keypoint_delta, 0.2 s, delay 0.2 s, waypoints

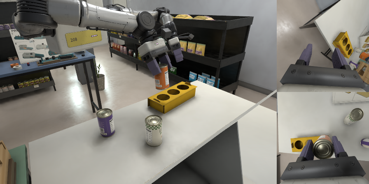R 73 224 604, 37 85 -38, -72 1 -69, 53. L 210 290 939, 26 80 -54, -23 -49 -84, 60. Base. Camera 411, -3 46 89, 100 6 0

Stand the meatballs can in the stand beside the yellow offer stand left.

R559502565507495554569494537 L500500500 B500500500
